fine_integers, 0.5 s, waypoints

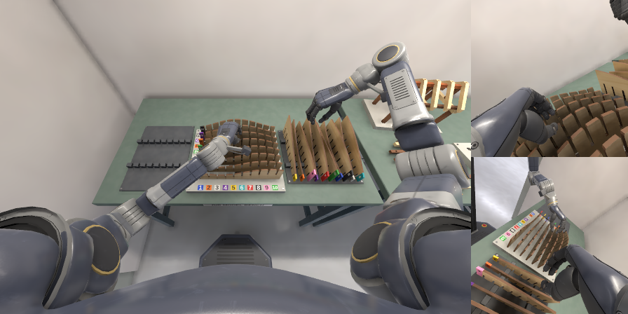R 544 -311 235, 0 0 -100, 0 100 0, 16, tips 15 32 124, 24 62 125, 6 63 125, -9 40 66, -22 39 59. L 547 -12 136, 41 -31 -86, -88 9 -46, 14, tips 15 -33 124, 21 -61 125, 4 -61 125, -12 -62 121, -28 -64 109. Base. Head 0 57. Camera 104 -1 664, 54 0 -84, 0 -100 0
54390,-31120,23542,9,31386,12,1578,1494,3156,12440,2352,6217,12514,642,6251,12527,-944,3998,6570,-2159,3913,5945,54721,-1219,13643,-18874,22230,-7888,1357,1494,-3253,12394,2119,-6128,12516,373,-6093,12508,-1224,-6158,12121,-2764,-6368,10896,0,0,0,14,9997

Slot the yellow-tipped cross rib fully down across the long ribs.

54400,-31148,23540,8,31386,1,1615,1517,3100,12375,2352,6237,12519,612,6233,12477,-950,4001,6645,-2140,3919,6017,54644,-705,17980,-18581,22535,-7790,1553,1474,-3232,12396,2119,-6228,12516,373,-6193,12508,-1224,-6252,12121,-2764,-6468,10896,-8,-3,0,11,9994
